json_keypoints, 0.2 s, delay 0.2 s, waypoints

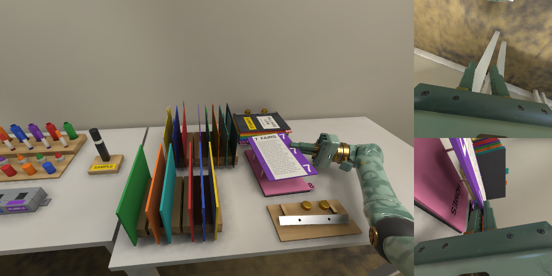R 576 -412 934, 49 87 -6, 1 7 100, 5. L 294 149 662, 19 -22 -96, 8 97 -21, 28. Base. Head -12 37. Camera 171 -19 1336, 78 -17 -61, -21 -98 0
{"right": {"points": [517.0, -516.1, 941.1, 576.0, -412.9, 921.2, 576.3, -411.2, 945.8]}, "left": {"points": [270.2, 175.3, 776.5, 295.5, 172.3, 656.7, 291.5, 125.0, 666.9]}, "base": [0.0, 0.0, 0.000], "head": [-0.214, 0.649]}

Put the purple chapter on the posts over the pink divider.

{"right": {"points": [518.1, -517.0, 936.1, 576.3, -412.9, 919.0, 576.4, -411.6, 939.3]}, "left": {"points": [271.0, 176.4, 775.7, 296.3, 173.3, 655.9, 292.3, 126.1, 666.1]}, "base": [0.0, 0.1, 0.000]}
